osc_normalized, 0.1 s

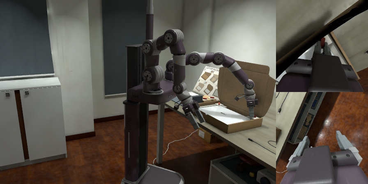R 369 -253 159, 56 -5 -83, -8 -100 1, 93. L 626 270 75, 21 2 -98, 9 -100 0, 12. Base. Camera 596 -1422 662, -44 85 -27, 89 46 1

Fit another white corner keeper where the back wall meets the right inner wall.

[0.000, 0.000, 0.000, 0.000, 0.000, 0.000, -0.98, -0.003, -0.003, -0.027, 0.000, 0.000, 0.000, 0.82, 0.000, 0.000, 0.000]
